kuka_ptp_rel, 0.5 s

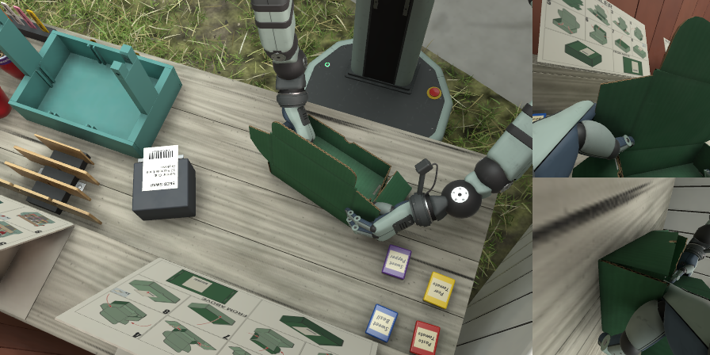R joints 117 -11 9 118 -8 53 -82, 496 -87 21, 67 -33 -67, 33 93 -13, 30, tips 11 8 103, 13 51 104, 0 50 105, -9 40 52. L joints 84 40 55 74 -23 -23 -21, 596 93 94, -14 -90 -42, -98 19 -7, 0, tips 12 -35 104, 19 -44 105, 4 -45 105, -8 -37 47. Torso joints 676. Base. Camera 920 149 1111, -30 -22 -93, -36 93 -10

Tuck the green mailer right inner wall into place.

R: PTP_REL {A1 0.24, A2 0.84, A3 6.54, A4 -0.80, A5 15.61, A6 -4.86, A7 4.34}
R: GRIP(29.7)
L: PTP_REL {A1 0.09, A2 0.01, A3 0.00, A4 0.05, A5 0.06, A6 0.02, A7 0.03}
